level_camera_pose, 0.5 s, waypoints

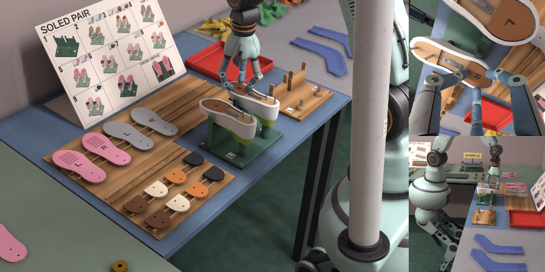R 99 717 1170, 0 100 -1, -76 1 65, 37, tips 0 -27 146, 23 13 146, -23 13 146. Base. Camera 849, 0 61 79, 100 -1 0
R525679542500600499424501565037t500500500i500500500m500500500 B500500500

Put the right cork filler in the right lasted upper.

R525680542500600499424501566046t500496500i504503501m496503501
